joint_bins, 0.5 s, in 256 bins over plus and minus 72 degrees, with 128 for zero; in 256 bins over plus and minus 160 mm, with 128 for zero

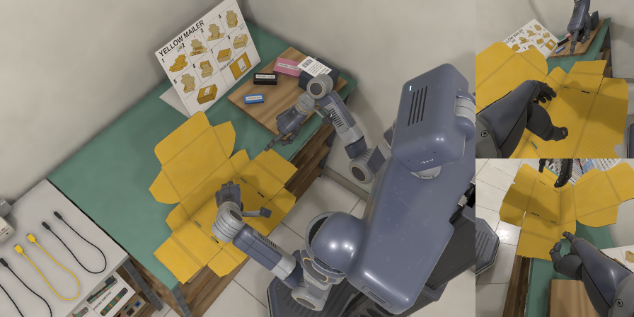R joints 14 18 -2 102 31 -108 -63, 427 -196 862, -5 -12 -99, 45 89 -13, 0, tips 39 83 86, 27 143 97, 5 40 64, -10 38 59, -21 38 54. L joints -6 3 16 114 39 -91 -42, 405 124 879, 1 -21 -98, -72 68 -15, 70, tips 15 -4 124, 21 -89 125, 4 -89 125, -13 -90 122, -27 -90 109. Torso joints 590. Base. Camera 55 555 2039, 33 -41 -85, -78 -63 0

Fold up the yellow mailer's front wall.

126 79 129 176 116 148 162 0 128 128 128 128 128 128 128 128 128 128 128 128 128 128 128 126 148 120 124 117 101 110 187 128 128 128 128 128 128 128 128 128 128 128 128 128 128 128 128 128 128 128
